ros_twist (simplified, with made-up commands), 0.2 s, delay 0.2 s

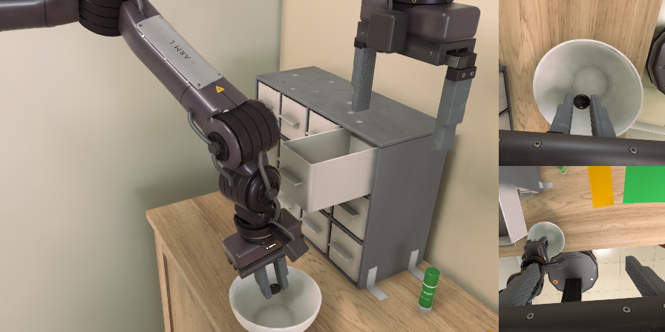R 581 -143 421, 0 0 -100, 0 -100 0, 110. L 527 6 88, 22 0 -98, -98 0 -22, 20. Camera 214 -480 613, 42 77 -47, 88 -48 1

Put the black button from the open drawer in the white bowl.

right_twist: {linear: {x: 0.000, y: 0.000, z: 0.000}, angular: {x: 0.00, y: 0.00, z: 0.00}}
right_gripper: {position: 0.110}
left_twist: {linear: {x: 0.003, y: -0.001, z: -0.104}, angular: {x: 0.00, y: 0.14, z: 0.00}}
left_gripper: {position: 0.017}
